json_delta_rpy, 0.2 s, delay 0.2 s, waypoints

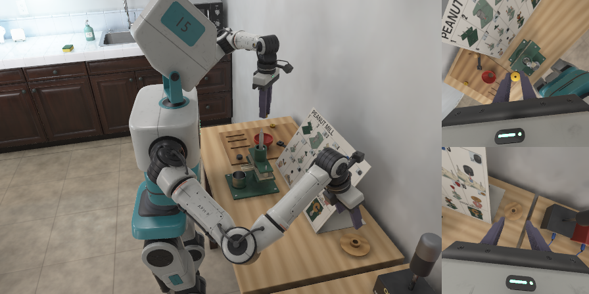R 573 -333 181, 39 15 -91, 36 -93 0, 60. L 394 107 304, 0 1 -100, -58 -82 0, 25. Base. Camera 171 -1033 924, 4 83 -56, 100 -7 -3

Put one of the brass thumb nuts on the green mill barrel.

{"right": {"position": {"x": 0.8, "y": 0.2, "z": -1.2}}, "left": {"position": {"x": -6.1, "y": -89.8, "z": 0.0}, "rotation": {"roll": -0.6, "pitch": 0.0, "yaw": 38.9}, "grip": 0.00}, "base": {"forward": -0.6, "left": -0.1, "turn_left": 0.0}}
